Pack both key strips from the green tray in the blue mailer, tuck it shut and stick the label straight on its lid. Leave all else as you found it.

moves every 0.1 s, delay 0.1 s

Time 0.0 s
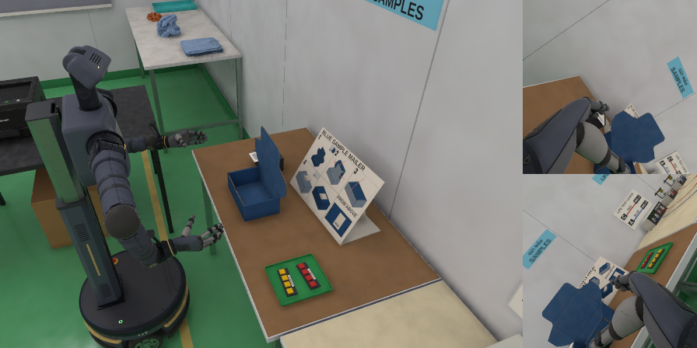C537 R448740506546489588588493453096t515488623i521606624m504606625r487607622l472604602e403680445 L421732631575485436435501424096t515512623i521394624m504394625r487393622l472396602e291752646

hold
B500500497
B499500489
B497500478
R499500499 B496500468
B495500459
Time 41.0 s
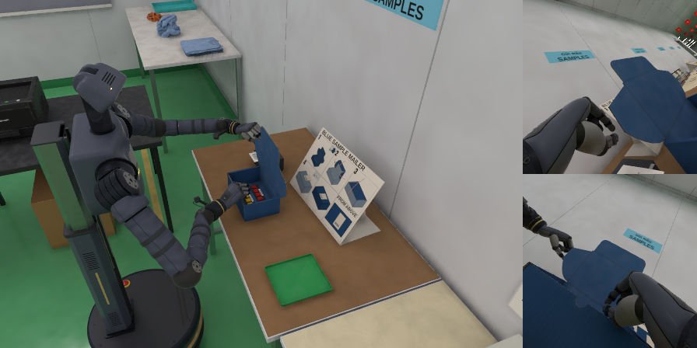C537 R483752564568545558535411529000t515543623i516557626m506543574r490540566l478539559e439740450 L497736631572556459452583528000t515463624i516444625m506457574r490460566l478461560e374729651

R501506500t500490503
Rt500489503
Rt500489502
Rt501489502
Rt501488502 L502501501
Rt501487502
hold
Rt501487502
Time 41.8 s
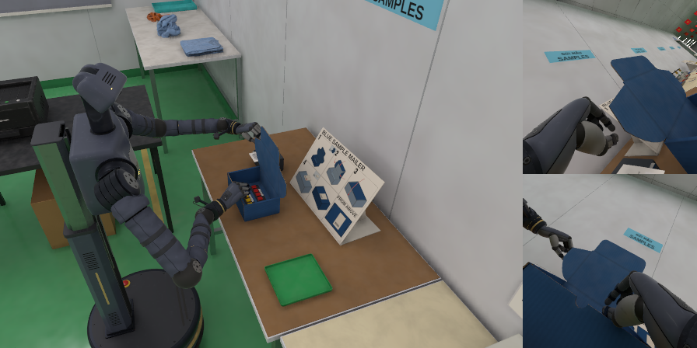C537 R483752565568546557535411529000t515540624i516557626m506543574r490540566l478539559e440740450 L497737631572556459452583528000t515463624i516444625m506457574r490460566l478461560e375729651

Rt501486502
L500500499
Rt501486502 L498500498
Rt500486502 L494500496i500499500
Rt500485502 L491499493
L488499491t500501500
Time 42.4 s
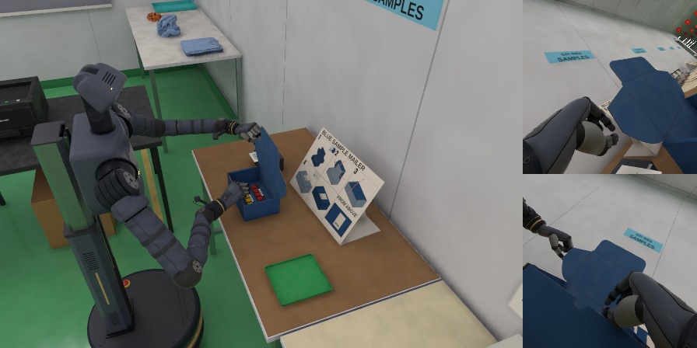C537 R483751565568546557535411529000t515539624i516557626m506543574r490540566l478539559e440740450 L496736630572556459452583528000t515463624i516444625m506457574r490460566l478461560e373729651

Rt500485502 L485501490500499500500
L484502488500498500500i500499500
L484503485500498500500
Rt500485503 L485503481500497500500t500501500i499498500
L486504477500496501500i499497500
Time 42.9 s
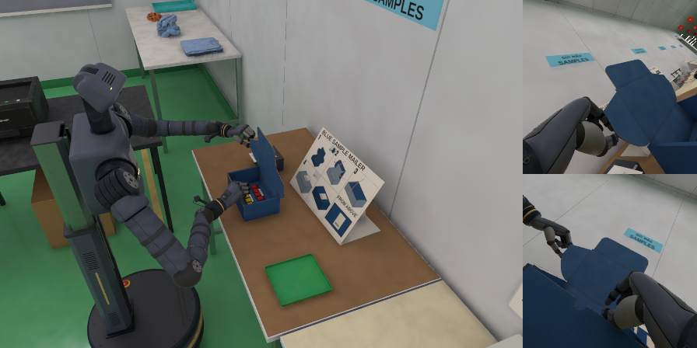C537 R483751565568546557535411530000t515538624i516557626m506543574r490540566l478539559e440740450 L486736624574556461451583526000t515464624i516443625m506457574r490460566l478461560e361730652

L487503475500494501500t500502500i499496500
Rt501487502 L489502473500492500500
L494501471500491500500i499497500
L500502470501491500500i499498501
L506502471501493500500t500501500i499497501
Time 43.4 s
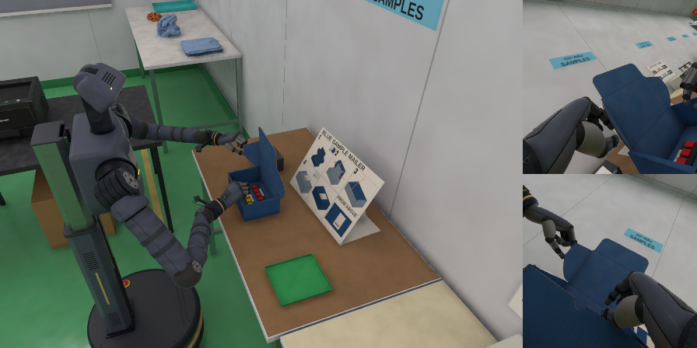C537 R483751565568546557535411530000t515536625i516557626m506543574r490540566l478539559e440740450 L480737612578556470448583519002t515466624i516440625m506456574r490460566l478461560e354732651

L512502474500494500500
Rt501488501 L517503478500495500500
Rt501489501 L520502482500496500500e524505495
R501509500e501501502 L522502487500497500500t500501500
L522503491500498500500
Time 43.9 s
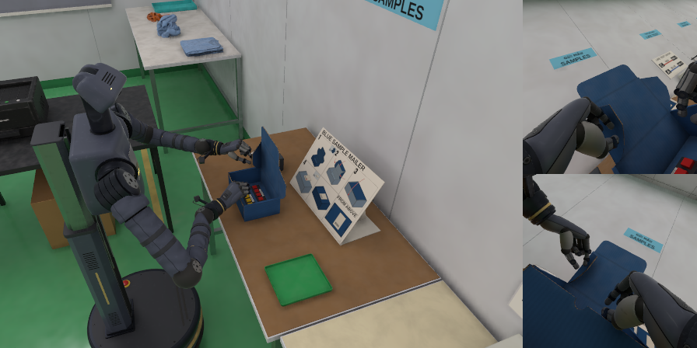C537 R483751565568546557535411530000t515538624i516557626m506543574r490540566l478539559e440740450 L486738599581556480446583514004t515467624i515439626m506456574r490460566l478461560e363736648

L522503495500498501500
L521503499500498501500i500498500
L519503502
Rt500487503 L517503503
Rt500486503 L513502503
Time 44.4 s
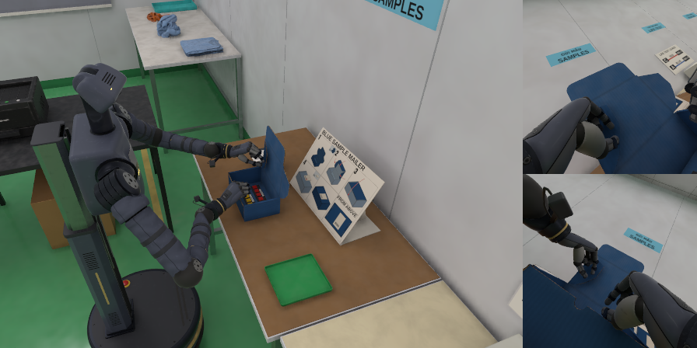C537 R483751565568546557535411529000t515538624i516557626m506543574r490540566l478539559e440739450 L497739597581556483445583512005t515467624i516439625m506456574r490460566l478461560e374737644

L509502502
L506502501
Rt500489501 Li499497501
L500502500500499500500
Rt501490501 L495502498500498499500
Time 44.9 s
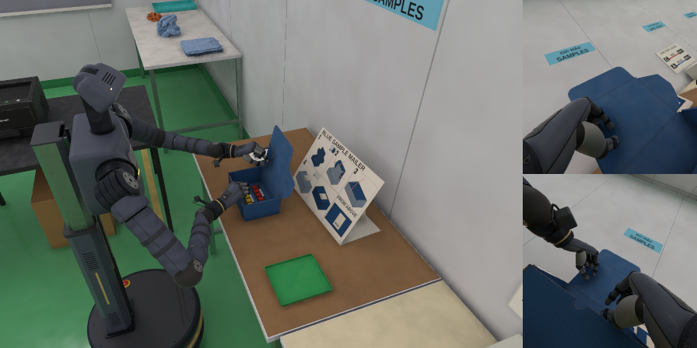C537 R483751565568546557535411529000t515536625i516557626m506543574r490540566l478539559e440739450 L501739597581556483445583512005t515467624i516439625m506456574r490460566l478461560e377737643

R501507500 L488501495500496498500
R501503500 L479501491499494497500
R502495499t500489502 L473503487499493496500t501498500i501504499e473522482
R503486496500499499500 L469505484500492495500t502487496i503515495m500500498r500499498l501500498e470524476
R503484496t499497500e499497493 L475503487500494496500t503475490i505526489m500500497r501500497e474520477
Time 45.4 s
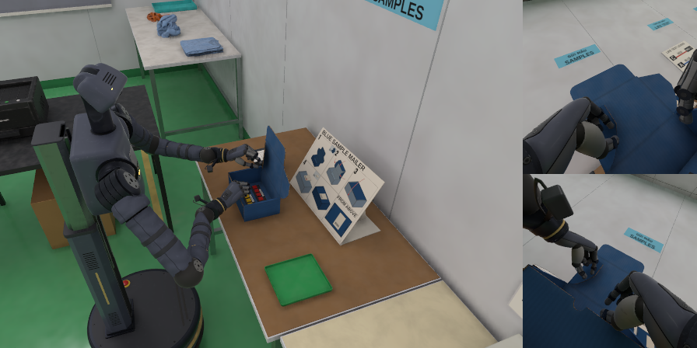C537 R483750565568546557535411530004t516531626i516557626m506543574r490540566l478539559e441739449 L492740594585552489448585506005t515467624i515438626m506456574r490460566l478461560e368745637

R501491498t499507499e487509497 L488501493500497498500t504469485i506529484m500500497l501499497e487510487
R500498500t500510498e477518500 Lt503477489i504521489m500500497r500500497l501499497
Re473520501 L500501500t500507503i499492504m500500503r500500502l500500502
Re472520503 Lt500506501i499493502m500500503
Re471520505 Lt500507502i499492502r500500502l500500502
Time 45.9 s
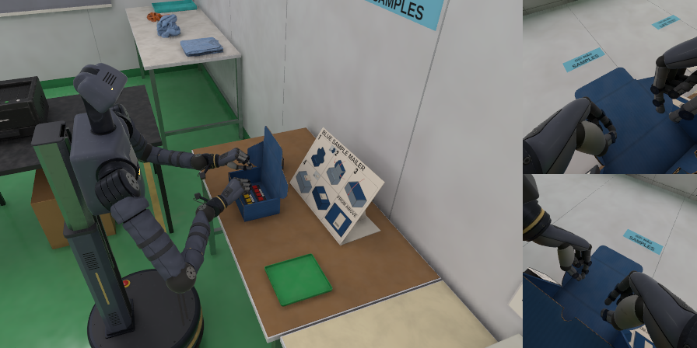C537 R484746564567546558534411530000t515536625i516557626m506543574r490540566l478539559e433744448 L485741591587549495451587504000t515459622i517448623m506457571r490460563l479460557e361750631

Re470520507 Li499496501m500500501r500500501l500500501
R500499500e469518509
R501499499e471516510 L499501500t500499500
R508495490500497501500e489503495 L489506492500498499500t501495499i501505499
R517489478499493501500 L476512482499495497500t500499500i500501500
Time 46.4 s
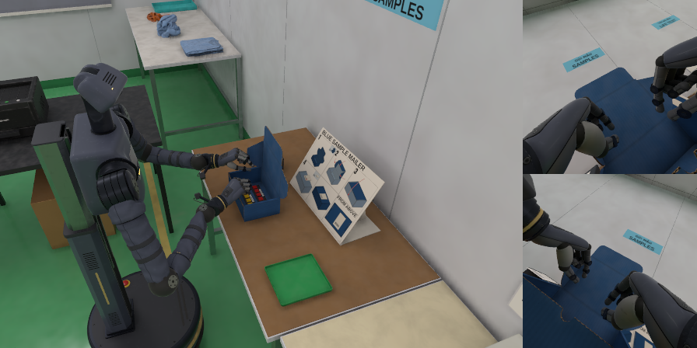C537 R484746563568546558534411530000t515537624i516557626m506543574r490540566l478539559e417754452 L485741591587549495451587504002t515465624i516441626m506457574r490460566l479461559e361750631

R525486468498490501500 L477517482499495497500t500495499i501506498m500500499
R529489463498488502500 L486520488500496498500t500502501i500499501m499500500e477513468
R532490462498488502500 L494519495t500496499i500505499m500500499e487507479
R532491463498488502500 L498516500t499502501i499498501m500500501
R532492465498488502500 L500512501
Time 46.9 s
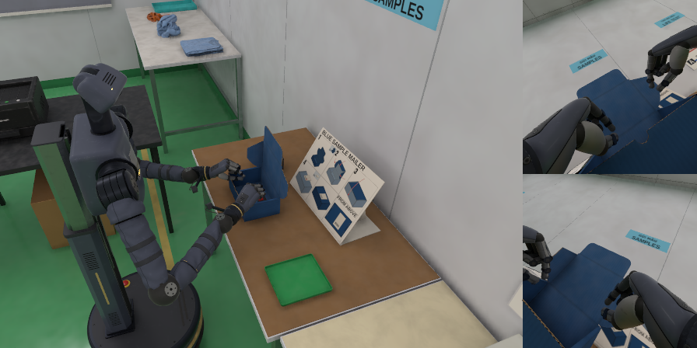C537 R499739545553550569530414541000t515537624i516557626m506543574r490540566l478539559e423742435 L476751584589546500454589500000t515461623i516446625m506457574r490460566l479461560e348758614

R533492468497488501500 L500507500t500502501
R538493478498488501500e521495511 L500506500t500505501i500499500
R543497489498488502500e532494521 L501505500t500507502
R541499501498489502500e537491526 L501505500t500509502
R536499510498492501500e535490528 Lt500510503
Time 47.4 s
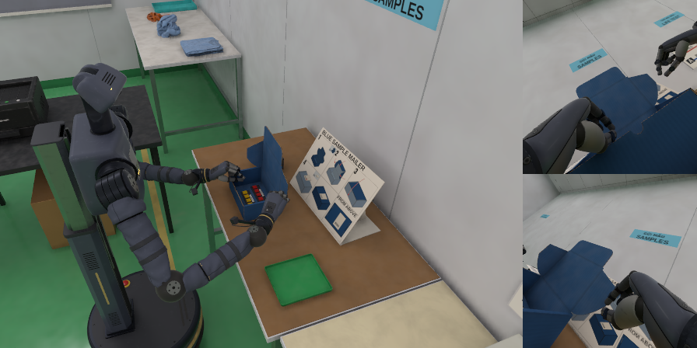C537 R519736532534554577522416550000t515537624i516557626m506543574r490540566l478539559e436739443 L476752584589546500454589500000t515456623i516443626m506456575r490460566l479461560e347758614

R526500517498495501500 Lt500512503
R515501521 Lt500513503
R509500518 Lt501513502
R505500513 Lt501514502
R503501507 Lt501515503
